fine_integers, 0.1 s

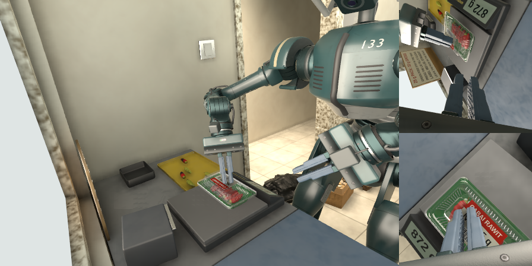R 454 -111 104, 26 43 -86, 85 -53 -1, 7. L 395 75 175, 37 -73 -57, 1 62 -79, 9. Base. Camera 780 341 438, -47 -82 -32, -84 52 -12
45415,-11140,10374,-24550,-13487,-6636,652,39547,7466,17503,-2246,25083,-12264,858,0,0,0

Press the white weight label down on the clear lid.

45291,-11117,10183,-24771,-13765,-6776,830,39581,7454,17472,-2251,25091,-12262,929,0,0,0
